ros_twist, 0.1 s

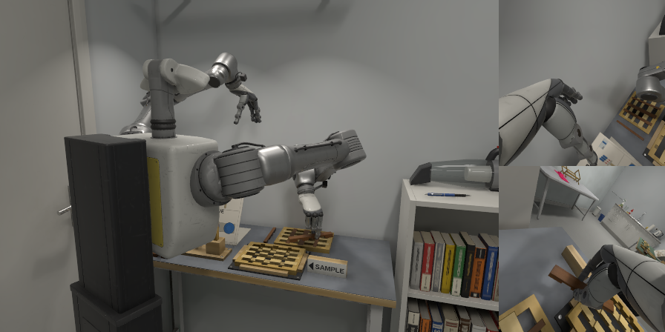R 583 -156 98, 0 -3 -100, -69 -73 2, 7, tips 16 34 133, 18 66 135, 7 48 68, -11 47 60. L 571 154 501, 0 0 -100, -100 0 0, 104, tips 9 10 133, 25 -112 135, 6 -113 135, -11 -113 131. Base. Camera -499 -770 602, 74 64 -20, 65 -76 -1

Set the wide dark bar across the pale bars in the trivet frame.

right_twist: {linear: {x: -0.144, y: 0.074, z: -0.001}, angular: {x: 0.01, y: -0.02, z: -1.18}}
right_gripper: {position: 0.000}
right_thumb: {thumb_x: 0.000, thumb_y: 0.000, thumb_z: 0.000}
right_index: {index_x: 0.000, index_y: 0.000, index_z: 0.000}
right_middle: {middle_x: 0.000, middle_y: 0.000, middle_z: 0.000}
right_ring: {ring_x: 0.000, ring_y: 0.000, ring_z: 0.000}
left_twist: {linear: {x: 0.000, y: 0.000, z: 0.000}, angular: {x: 0.00, y: 0.00, z: 0.00}}
left_gripper: {position: 0.104}
left_thumb: {thumb_x: 0.000, thumb_y: 0.000, thumb_z: 0.000}
left_index: {index_x: 0.000, index_y: 0.000, index_z: 0.000}
left_middle: {middle_x: 0.000, middle_y: 0.000, middle_z: 0.000}
left_ring: {ring_x: 0.000, ring_y: 0.000, ring_z: 0.000}
cmd_vel: {linear: {x: 0.000, y: 0.000}, angular: {z: 0.00}}
